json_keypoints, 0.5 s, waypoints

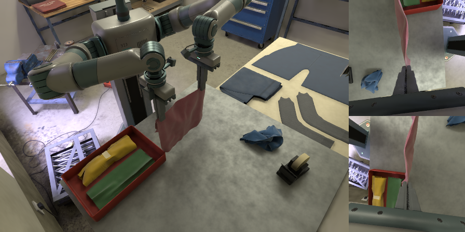R 614 -143 275, 0 0 -100, 98 19 0, 3. L 569 87 275, -1 0 -100, -98 -19 1, 3. Base. Camera 1130 -391 887, -58 35 -73, 56 83 -5
{"right": {"points": [614.5, -142.8, 394.7, 603.3, -145.4, 274.7, 625.5, -141.1, 274.6]}, "left": {"points": [569.7, 87.1, 394.8, 557.9, 85.0, 274.9, 580.1, 89.3, 274.8]}, "base": [0.0, 0.0, 0.000]}

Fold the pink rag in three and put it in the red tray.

{"right": {"points": [614.9, -215.2, 430.1, 603.2, -217.9, 310.1, 626.0, -213.3, 310.1]}, "left": {"points": [567.3, 15.4, 430.7, 555.5, 13.3, 310.7, 578.3, 18.0, 310.7]}, "base": [-0.1, -0.1, 0.000]}
